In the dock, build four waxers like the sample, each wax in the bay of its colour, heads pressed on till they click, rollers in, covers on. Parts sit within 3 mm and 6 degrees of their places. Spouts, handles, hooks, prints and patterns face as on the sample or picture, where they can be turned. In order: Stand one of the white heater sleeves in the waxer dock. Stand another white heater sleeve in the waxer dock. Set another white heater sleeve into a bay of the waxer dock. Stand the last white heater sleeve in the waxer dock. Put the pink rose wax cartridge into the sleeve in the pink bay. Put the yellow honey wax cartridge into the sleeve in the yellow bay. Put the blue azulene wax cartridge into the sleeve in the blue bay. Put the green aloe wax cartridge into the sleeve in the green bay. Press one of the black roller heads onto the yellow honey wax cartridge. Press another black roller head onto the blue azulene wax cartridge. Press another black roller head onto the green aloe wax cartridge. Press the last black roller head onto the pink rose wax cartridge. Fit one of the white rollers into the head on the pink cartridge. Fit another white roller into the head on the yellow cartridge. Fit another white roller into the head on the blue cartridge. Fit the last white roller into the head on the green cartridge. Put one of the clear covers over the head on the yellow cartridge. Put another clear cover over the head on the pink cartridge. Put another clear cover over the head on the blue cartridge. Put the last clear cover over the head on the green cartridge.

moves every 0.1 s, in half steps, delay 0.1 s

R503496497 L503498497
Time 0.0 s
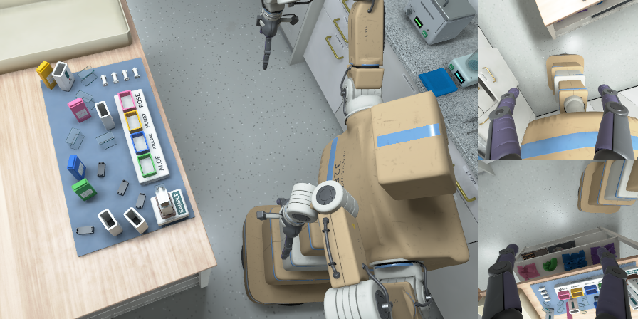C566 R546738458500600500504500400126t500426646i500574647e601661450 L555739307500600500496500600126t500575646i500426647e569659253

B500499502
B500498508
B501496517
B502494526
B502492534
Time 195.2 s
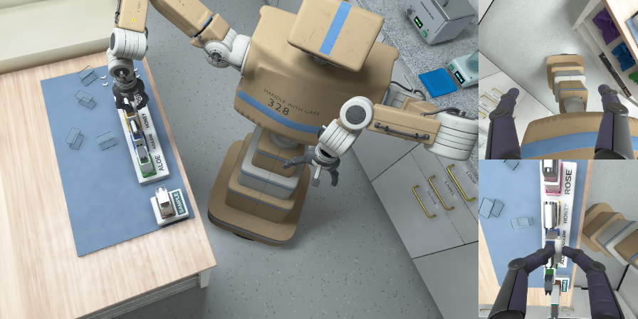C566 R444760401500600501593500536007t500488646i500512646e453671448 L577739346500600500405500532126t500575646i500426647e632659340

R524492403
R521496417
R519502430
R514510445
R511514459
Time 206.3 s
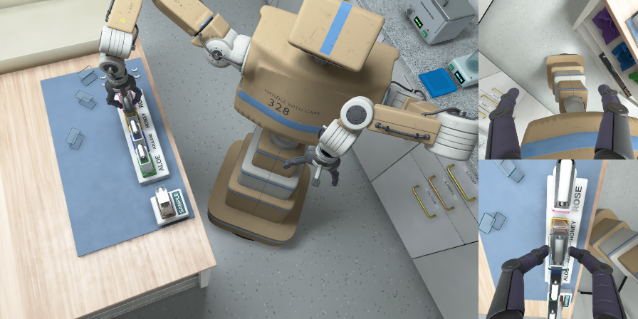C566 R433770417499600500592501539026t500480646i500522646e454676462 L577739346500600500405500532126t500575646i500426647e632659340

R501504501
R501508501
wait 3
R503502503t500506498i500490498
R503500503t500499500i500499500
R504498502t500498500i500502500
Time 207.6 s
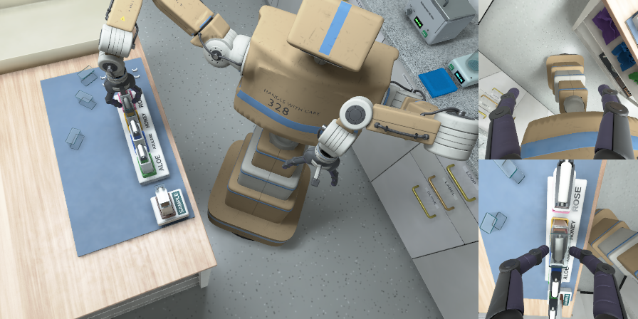C566 R433767417499600500592501540035t500475646i500526646e456673462 L577739346500600500405500532126t500575646i500426647e632659340

R496446504499490499500
R491454508500488500500
R483468511500488500500i500501501
R477480513500490500500
R470494517500490500500
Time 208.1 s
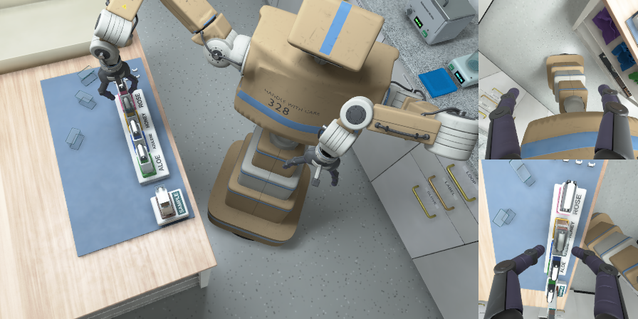C566 R430756418499600500588501548044t500470646i500530646e459669462 L577739346500600500405500532126t500575646i500426647e632659340

R463506521500486500500
R455522525500482500500
R447534528500480500500
R438548531501476501500
R434560535500472503500
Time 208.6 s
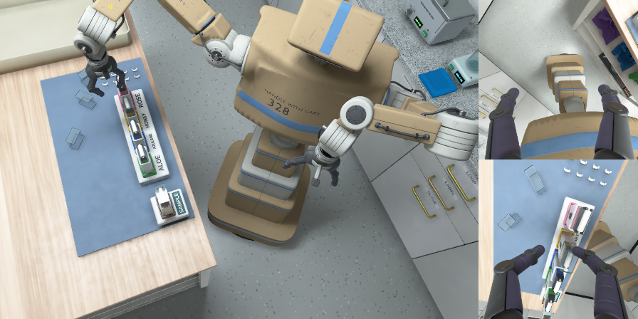C566 R417761424500600500579500561045t500470646i500531647e455672459 L577739346500600500405500532126t500575646i500426647e632659340

R431568537500470503500
R427572539500468503500
R428570537501470501500
R431568535501470501500
R440560529500474503500
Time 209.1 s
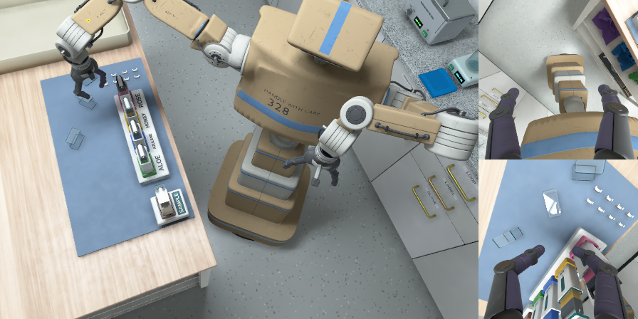C566 R400778433501600500562500578045t500470646i500531647e447683454 L577739346500600500405500532126t500575646i500426647e632659340

R448552527500476503500
R460540521499482501500
R470530517499486501500
R480520514500490503500
R488510508500494503500
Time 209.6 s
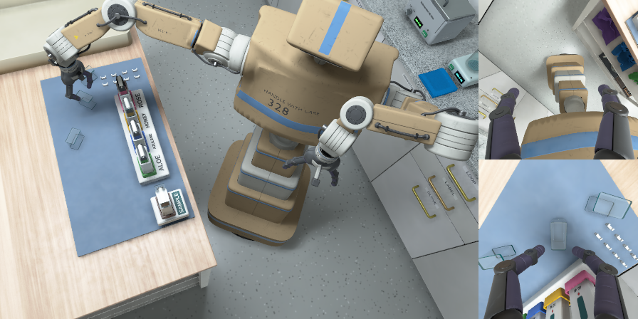C566 R386792440501600500545500589045t500470646i500531647e440698445 L577739346500600500405500532126t500575646i500426647e633659340

R498506504
R503504503
hold
R504498502
hold
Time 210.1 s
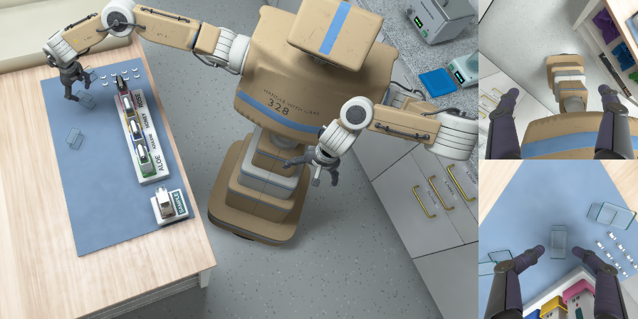C566 R385794440500600500543500590045t500470646i500531647e440699444 L577739346500600500405500532126t500575646i500426647e633659340

hold
hold
hold
R507494502
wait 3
R507506502
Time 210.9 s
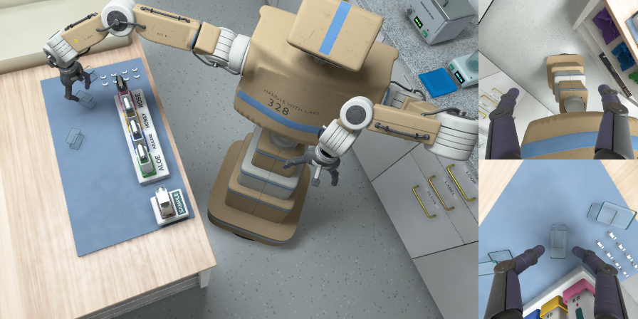C566 R385794440500600500543500590045t500470646i500531647e440699445 L577739346500600500405500532126t500575646i500426647e633659340

R510516502500498500500i500499500
R510528502t500503500i500493499
R507532502t500504501i500495500
R506526503t500504500i500495500
R506516503t500505500i500495500
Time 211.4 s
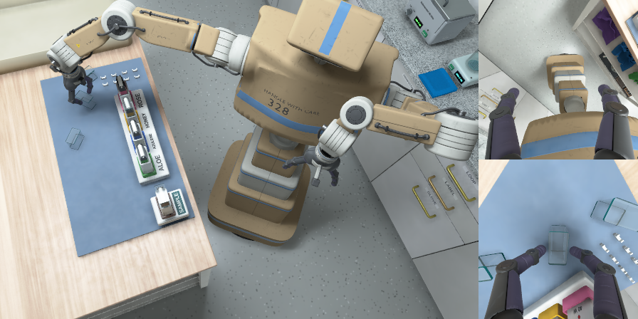C566 R386801440500600500542500591036t500473646i500526647e439703444 L577739346500600500405500532126t500575646i500426647e633659340

Rt500505500i500495500
R504498502t500505500i500495500
Rt500505500i500499500
Rt500504499i500493498
R504494502t500508497i500486495
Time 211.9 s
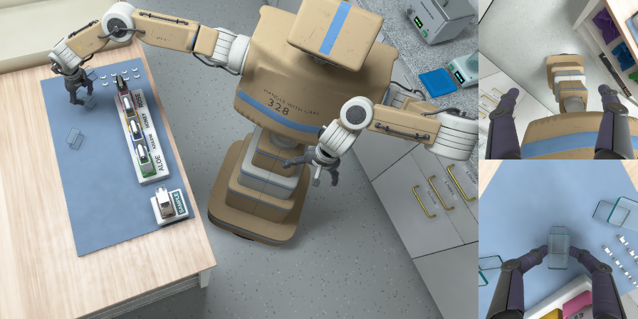C566 R386803440500600500543500591028t500478646i500523647e439704444 L577739346500600500405500532126t500575646i500426647e633659340

R506484500500502500500t500512495i500479492
R507470502500504500500
R510450502499512501500t500513496i500480493
R514436500499518501500
R521426502500522500500
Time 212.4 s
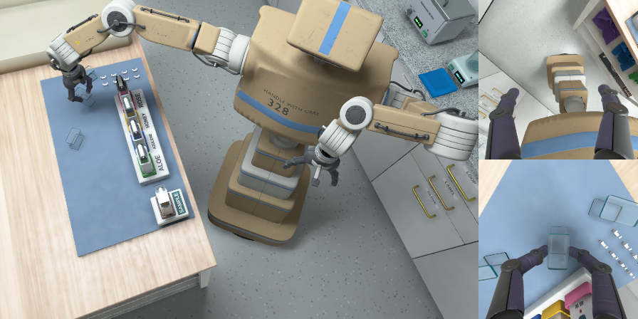C566 R387794440499600499549501587026t500479646i500521646e440698447 L577739346500600500405500532126t500575646i500426647e633659340

R530426502501524499500
R537426501501526499500
R541430500500526500500
R550430500499526499500
R557432502499528499500
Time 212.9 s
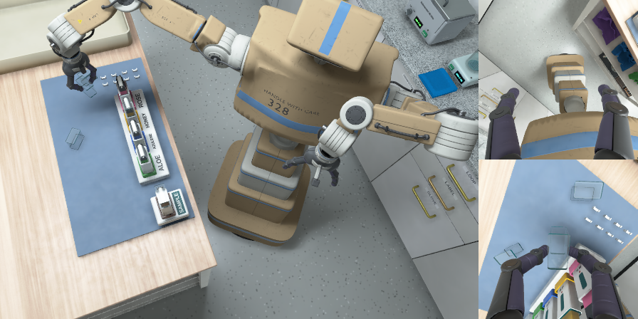C566 R395776440499600500568501574026t500479646i500521646e447684455 L577739346500600500405500532126t500575646i500426647e633659340

R564432501501530499500
R569434498501530499500
R575432498500530497500
R576436500499530499500
R572444498499530499500
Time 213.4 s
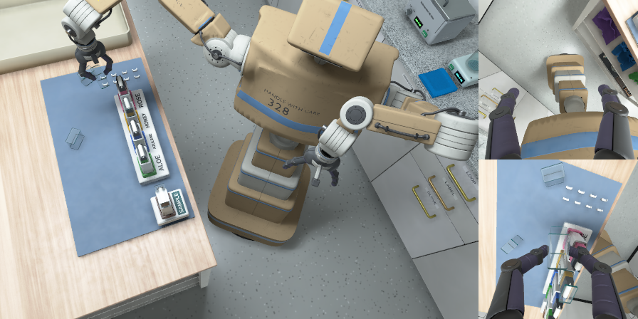C566 R413760439499600500585501552026t500479646i500521646e459672467 L577739346500600500405500532126t500575646i500426647e632659340

R565456496500526497500
R551472496500518497500
R541486497500514497500
R527500499499508499500
R514508500500506500500
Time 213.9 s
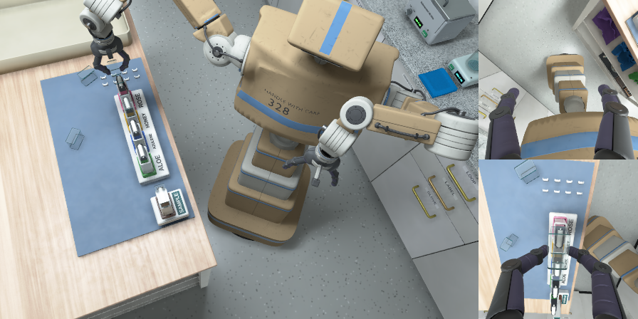C566 R425754438500600500593500538026t500479646i500521646e466669473 L577739346500600500405500532126t500575646i500426647e632659340

R506508500
R503504500
hold
R504498502499500499500
hold
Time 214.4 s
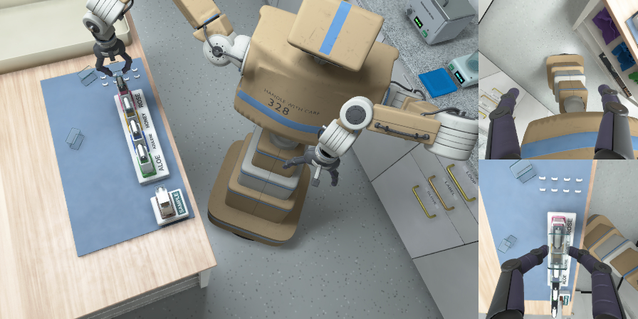C566 R425756438500600500593500536026t500479646i500521646e466670473 L577739346500600500405500532126t500575646i500426647e632659340

hold
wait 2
R501498501
R499498501
hold
hold
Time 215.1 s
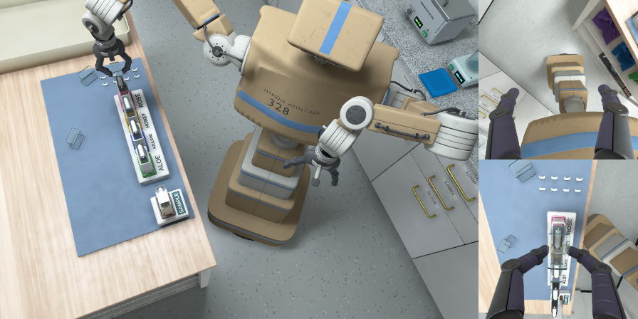C566 R425756438500600500593500536026t500479646i500521646e465670473 L577739346500600500405500532126t500575646i500426647e632659340

hold
R504498502
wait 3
R504510499
R503520497501500501500
R503526497
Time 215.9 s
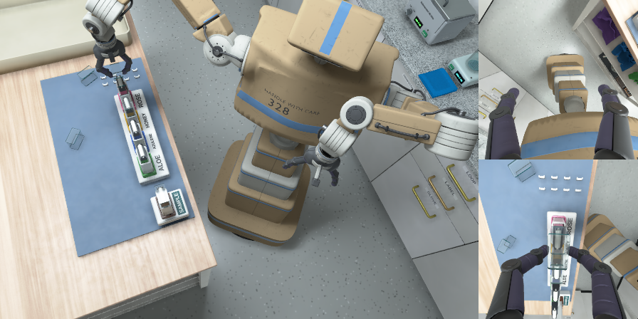C566 R425759438500600500593500536026t500479646i500521646e464672473 L577739346500600500405500532126t500575646i500426647e632659340

R503526500
R504528502
R504528502
R504528502
R501526501
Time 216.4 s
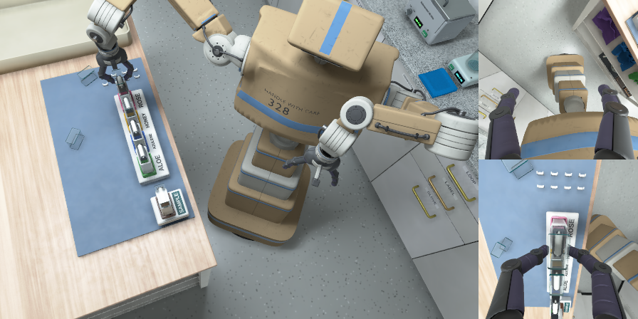C566 R425767438500600500593500536026t500479646i500521646e461675473 L577739346500600500405500532126t500575646i500426647e632659340

R501524501
R503520500
R504514502
R504510502
hold
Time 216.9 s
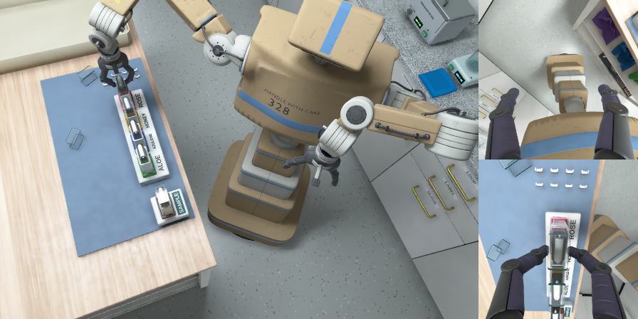C566 R425771438499600500593501536025t500479646i500520646e460677473 L577739346500600500405500532126t500575646i500426647e632659340

hold
R503506503t500510497i500486496
R503502503t500503499i500495499
R504498502t500499500i500501500
R504494502t500499500
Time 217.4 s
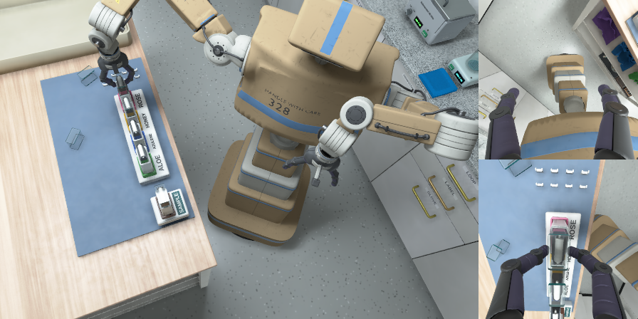C566 R425771438500600500593500536027t500478646i500522646e460677473 L577739346500600500405500532126t500575646i500426647e632659340

R504484502t500497500i500502500
R504472502500502500500t500495500i500504500
R504460504500506500500t500492500i500508500
R503458509500510500500t500494500i500506500e508490503
R495474527500518500500
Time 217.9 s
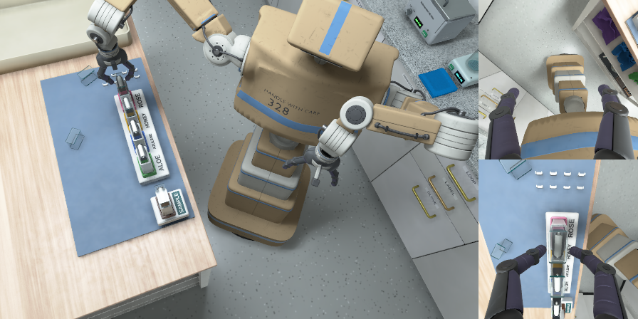C566 R425764438500600501595500532042t500470646i500529646e462675474 L577739346500600500405500532126t500575646i500426647e632659340

R487498545500528500500
R480518566500542500500
R476530580500554500500
R473536588500560500500
R475536587501560501500
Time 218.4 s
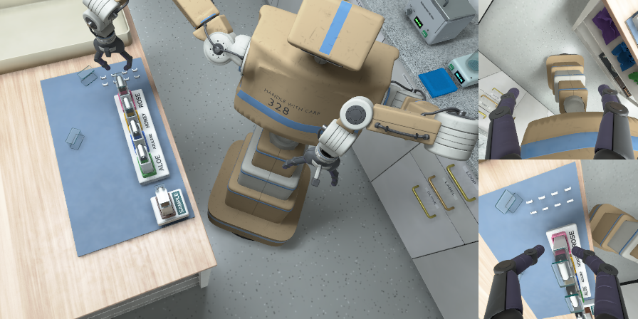C566 R419769455501600500600499494044t500469646i500530646e464678479 L577739346500600500405500532126t500575646i500426647e632659340

R475536590501560501500
R475538590500560503500
R475538587501558501500
R475540584501558501500
R476540577501554501500
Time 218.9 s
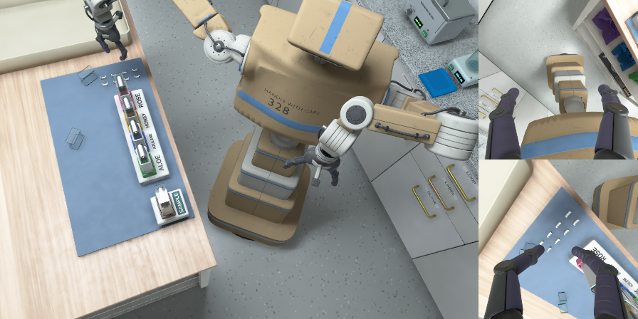C566 R412780478500600499582499443044t500469646i500530646e463687483 L577739346500600500405500532126t500575646i500426647e632659340

R481540564501546501500
R487536548501538501500
R492532532501530501500
R498524518501520501500
R500516508501512501500
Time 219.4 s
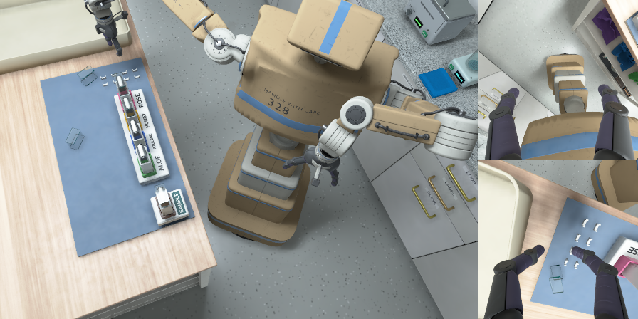C566 R409790490500600500560500420044t500469646i500530646e459695483 L577739346500600500405500532126t500575646i500426647e632659340

R501506504501506501500
hold
hold
hold
B498498504
B491492516
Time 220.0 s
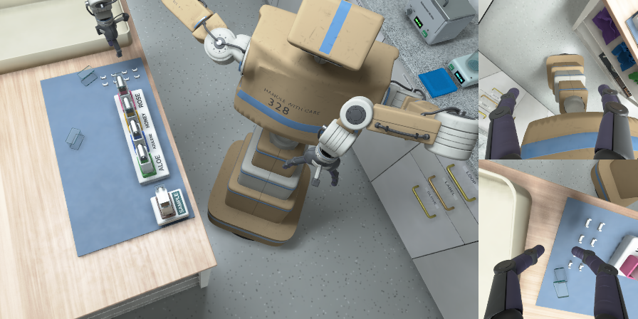C566 R408791490500600500558500418044t500469646i500530646e459696483 L577739346500600500405500532126t500575646i500426647e632659340

B482484533
B475477547
B470472557
B469471559
B470472557
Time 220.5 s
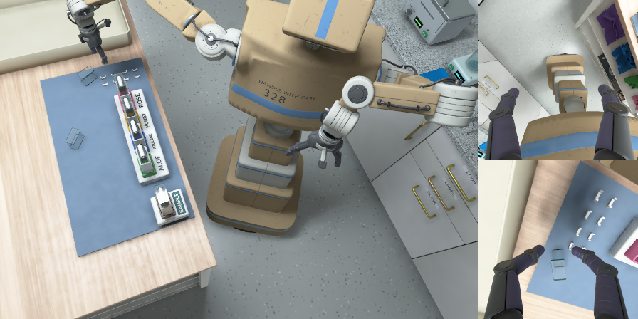C566 R390791477500600500571500429044t500469646i500530646e441697477 L581738363500600500401500516126t500575646i500426647e636659366

B475477547
B483485532
B493494514
hold
hold
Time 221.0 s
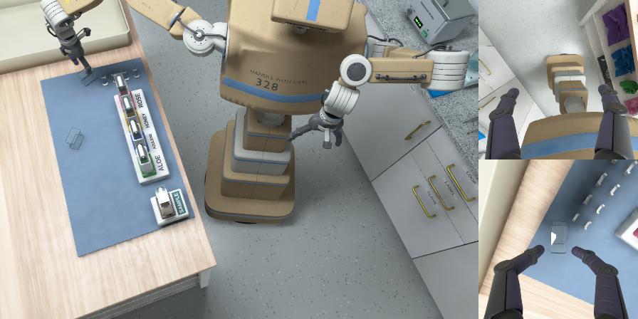C566 R382791467500600500577500436044t500469646i500530646e433696473 L583739373500600500400500506126t500575646i500426647e638659381

hold
hold
hold
hold
hold
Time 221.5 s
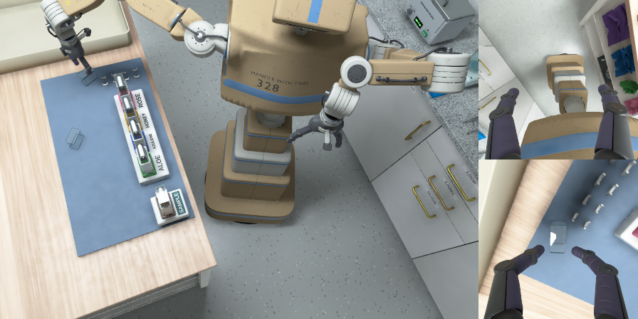C566 R382791467500600500577500436044t500469646i500530646e432696473 L582739372500600500400500506126t500575646i500426647e638659381

hold
hold
hold
R505502506
R508506509
R508508509
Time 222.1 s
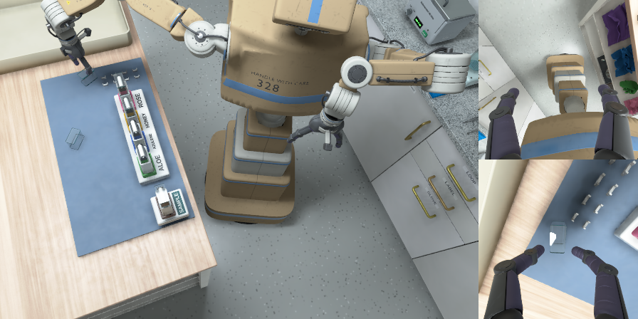C566 R382792467500600500577500436044t500469646i500530646e433697474 L583739372500600500400500506126t500575646i500426647e638659381

R507506507500502500500
R504504504
R503502503
R504500502
hold
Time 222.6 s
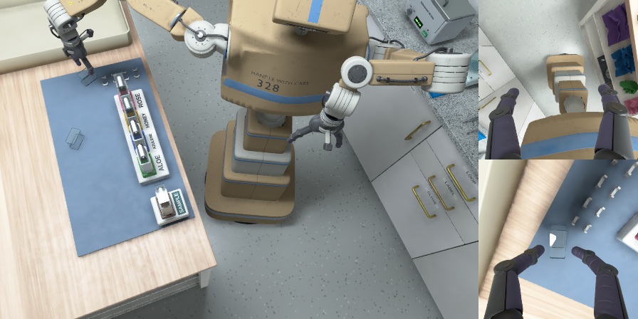C566 R383794468500600500577500436044t500469646i500530646e433698474 L583739372500600500400500506126t500575646i500426647e638659381

hold
hold
R500508500
R500518500
R499530499t500504499i500495499
R501534501t500504500i500496500
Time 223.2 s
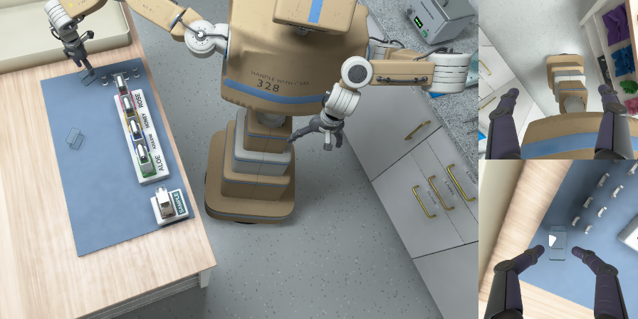C566 R383797468500600500577500436044t500469646i500530646e432700473 L583739372500600500400500506126t500575646i500426647e638659381

R501526501t500504501i500496501
R503516503t500504501i500497501
Rt500505500i500496500
Rt500506500i500495500
Rt500506500i500495500
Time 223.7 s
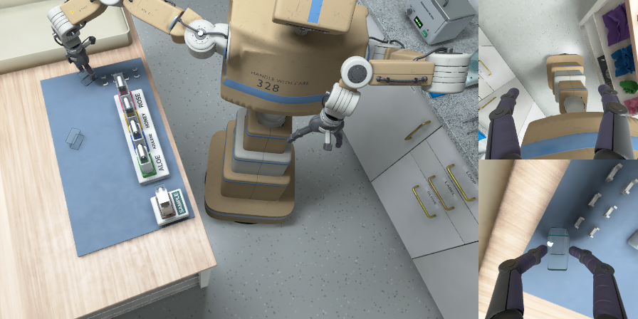C566 R382803468500600500577500436031t500476646i500524647e431703473 L583739372500600500400500506126t500575646i500426647e638659381

Rt500501500i500499500
R503496500t500505498i500492497
R503486500500498500500t500509496i500485494
R504474496500496500500t500513495i500480493
R513462482500490500500
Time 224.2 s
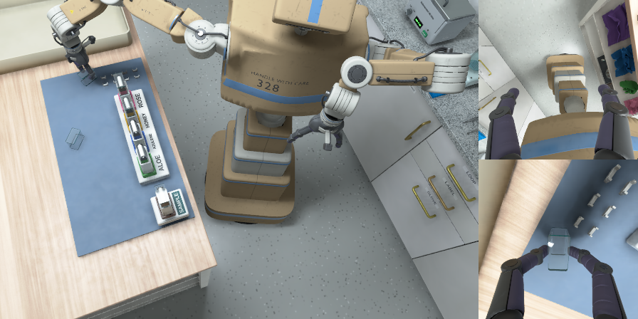C566 R383800467500600500578501437026t500479646i500521646e431701473 L583739372500600500400500506126t500575646i500426647e638659381

R524456464500484500500t500513495
R539450442499476499500
R548450425499472499500
R552450415499470499500
R555450410499468499500
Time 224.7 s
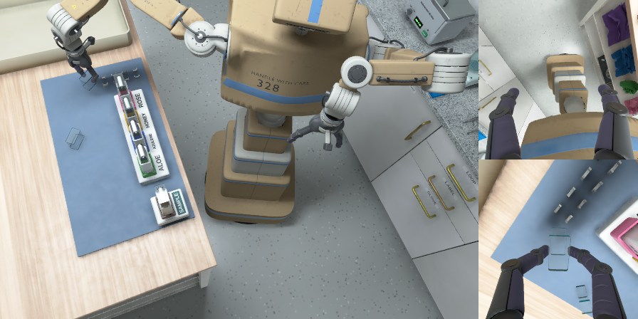C566 R392788451500600500589501455026t500479646i500521646e434691474 L583739372500600500400500506126t500575646i500426647e638659381

R555450410499468499500e499484487
R552448410499468499500
R552448410499470499500e493480469
R555448410500470500500e493468457
R555448410500468500500e495462447
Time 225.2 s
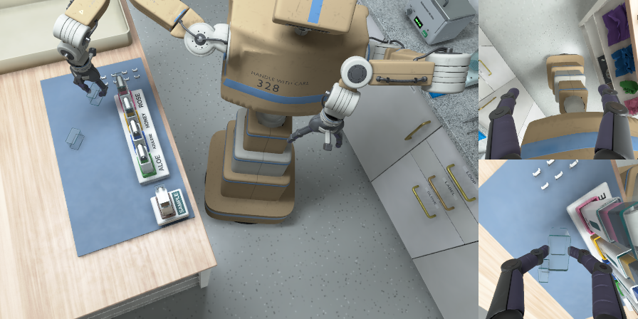C566 R405775427499600500598501481026t500479645i500521646e434685468 L583739372500600500400500506126t500575646i500426647e637659381

R554448411499468499500e498460442
R554450414497470497500e501460439
R551452420499472499500e505460441
R546458429499474499500e505468444
R540464440499478499500
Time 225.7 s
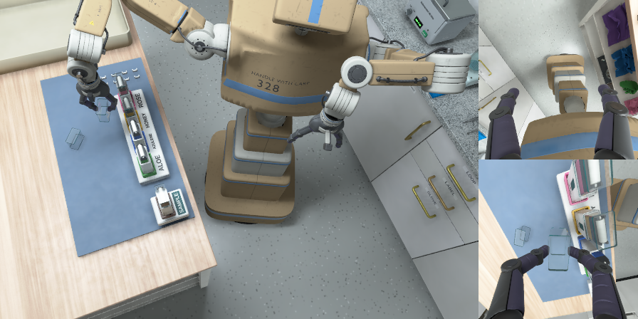C566 R417764405499600501600501508026t500479645i500521646e434675453 L583739372500600500400500506126t500575646i500426647e637659381

R540468452499480499500
R542472460499482499500
R545474472499484499500
R549478482497486500500
R554482490497486500500
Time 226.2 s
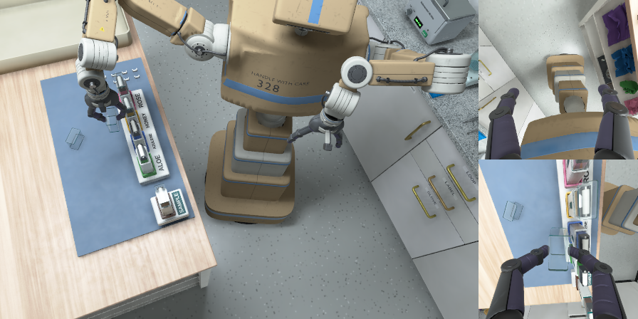C566 R427758395500600501597500522026t500479645i500521646e435672447 L583739372500600500400500506126t500575646i500426647e637659381

R557486499499484499500
R556490507501484499500
R549494511500486500500
R535496511500492500500
R522496509499494499500
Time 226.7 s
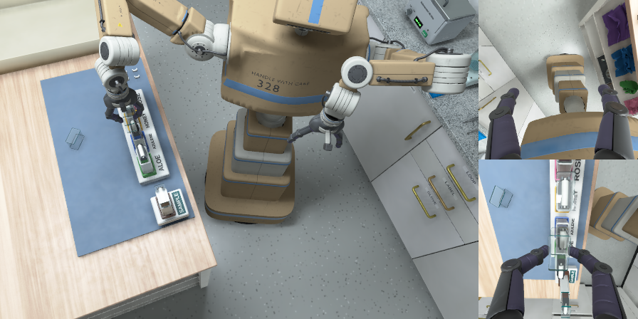C566 R440756395499600500594501535026t500479645i500521646e437670448 L583739372500600500400500506126t500575646i500426647e637659381

R512498507
R506502503
hold
hold
hold
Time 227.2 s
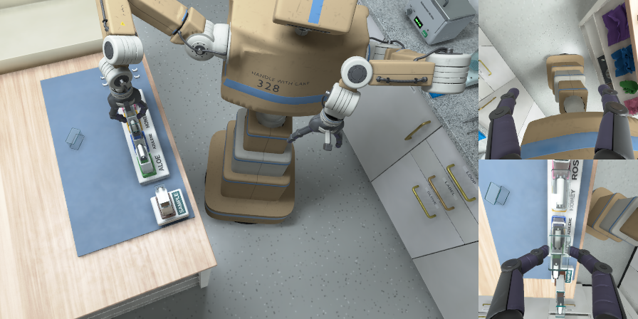C566 R442756395500600500593500537026t500479645i500521646e436670448 L583739372500600500400500506126t500575646i500426647e637659381

hold
R500508503
R499520501501502501500
R500528500
R501528501
R503528503
